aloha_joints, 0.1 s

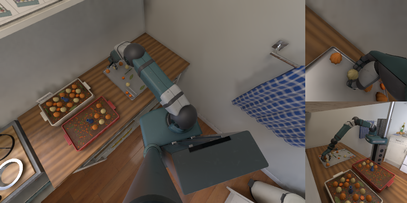R joints -26 67 66 9 2, 707 334 25, 0 2 -100, 91 42 1, 40, tips 15 19 125, 21 74 126, 4 74 126. Torso joints 644. Base. Camera -6 159 790, 35 -9 -93, -25 -97 0
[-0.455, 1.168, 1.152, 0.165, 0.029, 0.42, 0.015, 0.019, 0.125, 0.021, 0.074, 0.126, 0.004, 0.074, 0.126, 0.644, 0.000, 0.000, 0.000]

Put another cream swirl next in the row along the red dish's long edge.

[-0.455, 1.183, 1.146, 0.154, 0.030, 0.31, 0.015, 0.024, 0.125, 0.021, 0.067, 0.126, 0.004, 0.068, 0.126, 0.644, 0.000, 0.000, 0.001]
